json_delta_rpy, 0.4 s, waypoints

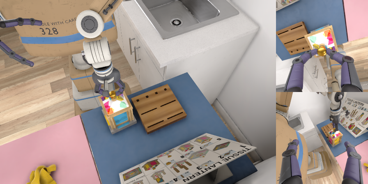R 273 -70 428, 8 82 -56, 94 -25 -23, 126, tips 0 -74 146, 0 74 147. L 396 136 227, 1 2 -100, -9 -100 -2, 20, tips 0 18 145, 0 -18 146. Base. Camera 800 174 872, -51 8 -85, 22 98 -4

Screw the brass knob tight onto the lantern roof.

{"right": {"position": {"x": 0.5, "y": 0.2, "z": -0.1}, "rotation": {"roll": -0.1, "pitch": 0.0, "yaw": 0.0}}, "left": {"position": {"x": -0.2, "y": 0.4, "z": -1.2}, "rotation": {"roll": -0.1, "pitch": 0.2, "yaw": -51.1}, "grip": 0.04, "thumb": {"thumb_x": 0.0, "thumb_y": -23.5, "thumb_z": -10.9}, "index": {"index_x": 0.0, "index_y": 34.7, "index_z": -18.8}}, "base": {"forward": 0.2, "left": 0.2, "turn_left": 0.0}}
